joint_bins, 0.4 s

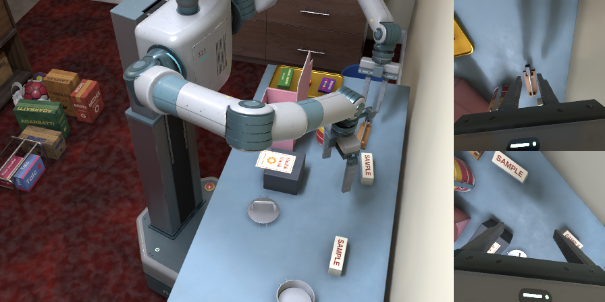R joints 109 20 -115 101 -76 70 27, 582 -58 150, 0 -1 -100, 75 -67 0, 128. L joints 100 67 -117 110 -77 55 -44, 540 343 71, 7 -36 -93, 98 19 0, 40. Torso joints 736. Base. Camera 903 -1087 1325, -39 57 -72, 85 53 -4

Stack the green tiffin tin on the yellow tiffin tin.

130 159 113 124 125 124 164 255 128 128 128 128 128 128 128 79 128 128 128 128
